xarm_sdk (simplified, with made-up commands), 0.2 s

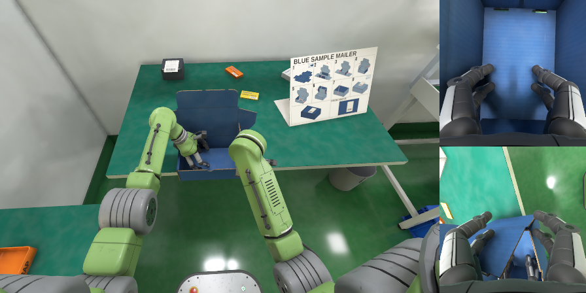R 505 -127 95, 43 -15 -89, -84 28 -46, 69, tips 19 -43 147, 18 43 146, -18 45 147, -18 -43 147. L 574 38 26, 0 -46 -89, -100 0 0, 64, tips 18 40 147, 18 -41 147, -18 -41 146, -18 43 146. Base. Camera 104 -5 722, 60 -3 -80, -5 -100 0
right.set_servo_cartesian([504.7, -126.7, 94.8, -152.9, -0.2, -108.8])
right.set_gripper_position(468)
right.move_thumb(18.8, -42.6, 146.6)
right.move_index(18.4, 42.9, 146.4)
right.move_middle(-18.4, 45.0, 146.8)
right.move_ring(-18.4, -43.2, 147.2)
left.set_servo_cartesian([574.0, 38.1, 26.5, -179.9, -27.6, -89.9])
left.set_gripper_position(435)
left.move_thumb(18.3, 39.9, 146.6)
left.move_index(18.4, -40.6, 147.0)
left.move_middle(-18.4, -41.2, 146.5)
left.move_ring(-18.4, 43.5, 146.5)
base.move(0.0, 0.0, 0.0)

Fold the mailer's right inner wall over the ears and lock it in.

right.set_servo_cartesian([505.8, -124.0, 95.2, -153.0, -0.2, -108.3])
right.set_gripper_position(472)
right.move_thumb(18.8, -42.7, 146.6)
right.move_index(18.4, 43.4, 146.3)
right.move_middle(-18.4, 42.6, 146.8)
right.move_ring(-18.4, -41.7, 147.4)
left.set_servo_cartesian([566.9, 38.0, 9.2, -180.0, -27.8, -90.1])
left.set_gripper_position(433)
left.move_index(18.4, -40.5, 147.1)
left.move_middle(-18.4, -40.8, 147.3)
left.move_ring(-18.4, 58.5, 147.5)
